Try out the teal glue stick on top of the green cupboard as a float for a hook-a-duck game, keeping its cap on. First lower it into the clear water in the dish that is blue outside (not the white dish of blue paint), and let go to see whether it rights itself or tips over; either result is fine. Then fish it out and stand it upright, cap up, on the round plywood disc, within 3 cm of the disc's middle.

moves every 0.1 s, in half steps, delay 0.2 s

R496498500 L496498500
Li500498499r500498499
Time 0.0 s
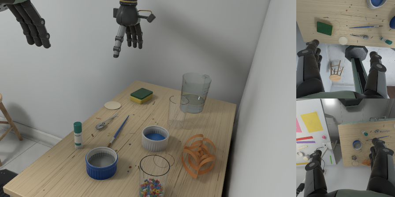C528 R434540367499600500537500593126t500425645i523574647m500574647r477574647e358463351 L485563463499600500464500407126t500576645i523426647m500426647r477426647e426480509

Li500490495r500490495
Li500486493r500486493
Li500480489r500480489
Li500485491r500485491
Li500487491r500487491
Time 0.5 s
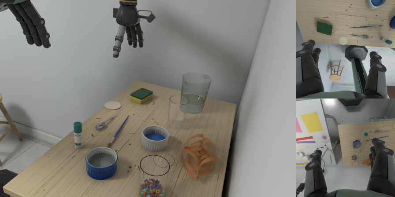C528 R434540368499600500537500593126t500425645i523574647m500574647r477574647e358463351 L484563463499600500464500407126t500576645i523415642m500426647r477415642e426480509

Li500491493r500491493
hold
hold
L494502492498502498500t500496500m500504500
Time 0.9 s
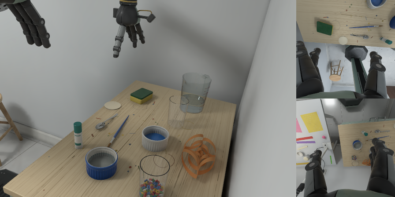C528 R434540368499600500537500593126t500425645i523574647m500574647r477574647e358463351 L484563463499600500464500407126t500576645i523399631m500426647r477399631e426480509

L489508482496504494500t500493500m500507500
L479518471496506490500t500490500m500510500
L469526457492508486500t500489500m500510500
L460534441487512482500t500491500m500511500
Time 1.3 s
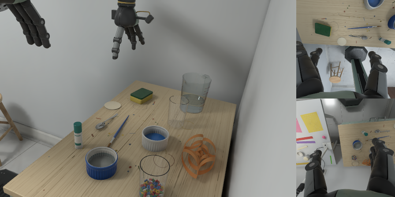C528 R434540367499600500537500593126t500425645i523574647m500574647r477574647e358463351 L483565460502600498462499407121t500571645i523398630m500432647r477398630e426480511

L454540431485514478500t500492500m500511500
L450542430485514476500t500494500m500511500e517538521
R498500498 L450542428485514476500t500494500m500511500
L452544428483516479500t500494499m500511500
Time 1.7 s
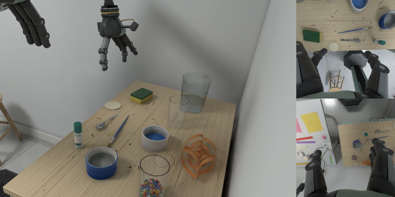C528 R434540368499600500537500593126t500425645i523574647m500574647r477574647e358463351 L475573447515598489454497411097t500560646i523398630m500445647r477398630e426484517

L452544428483516479500t500493499m500511500
L450546428485516476500t500492499m500511500
L452544428485516476500t500491500m500505500
L450546428483516479500t500491500m500505500
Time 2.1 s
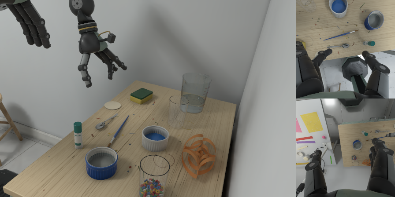C528 R434540367499600500537500593126t500425645i523574647m500574647r477574647e358463351 L465583431529593476443497418077t500553645i523398630m500458647r477398630e430490518

L452546430483514479500t500491500
L456542435485514478500t500491500e520526445
L460536441487512480500t500501500m500503500
L469526457492510486500t500495500i500501501m500512498r500501501
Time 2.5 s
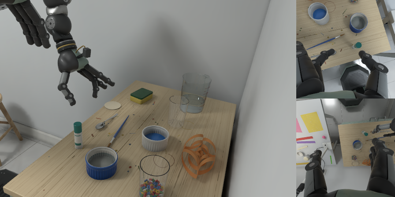C528 R434540367499600500537500593126t500425645i523574647m500574647r477574647e358463351 L455593415540583462434498425062t500543645i523398630m500464647r477398630e435496509

L479518471494506490500t500498500i500500499m500501500r500500499
L487510484t500495500m500498500
L494504496498502498500
Lm500497500
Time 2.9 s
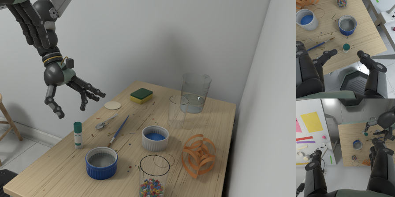C528 R434540367499600500537500593126t500425645i523574647m500574647r477574647e358463351 L450598406546577455429500429053t500540645i523399631m500469646r477399631e438501500

Li500498498r500498498
hold
Li500498498r500498498
hold
L496496500i500498498r500498498
hold
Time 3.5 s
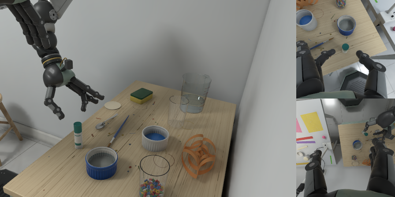C528 R434540367499600500537500593126t500425645i523574647m500574647r477574647e358463351 L450599406545576454429500430055t500537645i523403634m500465647r477403634e438501499

hold
L498500500i500493494r500493494
L502510498t500498500m500503500
L504524496t500494499i500495496m500508499r500495496
L508540492t500497500i500496496m500503500r500496496
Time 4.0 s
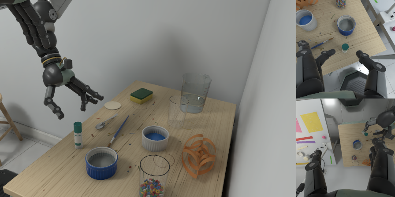C528 R434540367499600500537500593126t500425645i523574647m500574647r477574647e358463351 L449598406545576454429500430055t500537645i523404635m500465647r477404635e438501499

L512550490t500497500m500503500
L512552488t500494499i500499499m500507499r500499499
L512544488500500500500t500497500i500497497m500503500r500497497
L510534492t500495500m500504500
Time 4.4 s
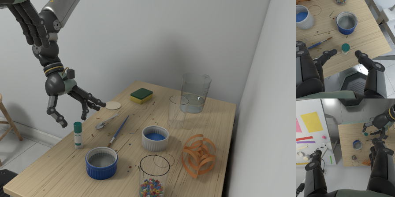C528 R434540367499600500537500593126t500425645i523574647m500574647r477574647e358463351 L452607405545577454429500430046t500534645i523401632m500470646r477401632e440508497

L506524494t500496501m500503501
Lt500495500
L498502498t500495500m500504500
L498498500t500495500m500505500
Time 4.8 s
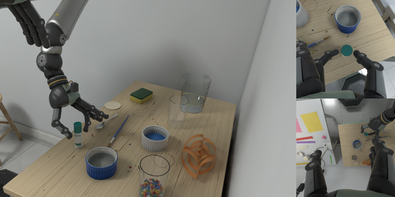C528 R434540367499600500537500593126t500425645i523574647m500574647r477574647e358463351 L454615402545577454429500430037t500529645i523401633m500475646r477401633e441514494

Lt500495500m500505500
Lt500495500m500505500
Lt500495500m500505500
Lt500495500m500505500
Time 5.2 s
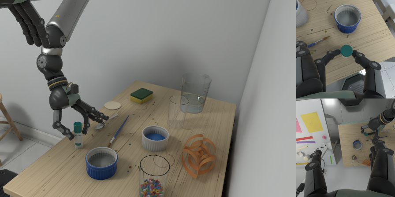C528 R434540367499600500537500593126t500425645i523574647m500574647r477574647e358463351 L454615402545577454429500430026t500524645i523401633m500480647r477401633e441514494

Lt500499499m500502499
Lt500496498i500497497m500507497r500497498
Lt500493497i500501500m500512495r500501500
L498496500t500492497i500504503m500513495r500504503
